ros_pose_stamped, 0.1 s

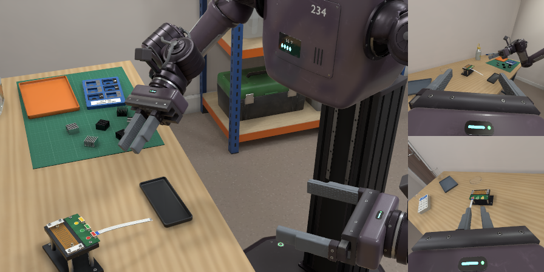R 538 -51 160, 83 27 -48, 19 -96 -20, 21. L 511 331 224, 36 -93 -7, -93 -36 -1, 110. Camera 1044 739 752, -56 -64 -53, -76 65 0
right_pose: {position: {x: 0.5384, y: -0.0510, z: 0.1596}, orientation: {x: -0.861, y: -0.032, z: -0.489, w: 0.136}}
right_gripper: {position: 0.0212}
left_pose: {position: {x: 0.5109, y: 0.3306, z: 0.2240}, orientation: {x: 0.601, y: -0.417, z: 0.564, w: 0.385}}
left_gripper: {position: 0.1100}

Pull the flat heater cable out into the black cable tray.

right_pose: {position: {x: 0.5676, y: -0.0154, z: 0.1414}, orientation: {x: -0.879, y: 0.000, z: -0.472, w: 0.072}}
left_pose: {position: {x: 0.5107, y: 0.3306, z: 0.2237}, orientation: {x: 0.601, y: -0.417, z: 0.564, w: 0.384}}
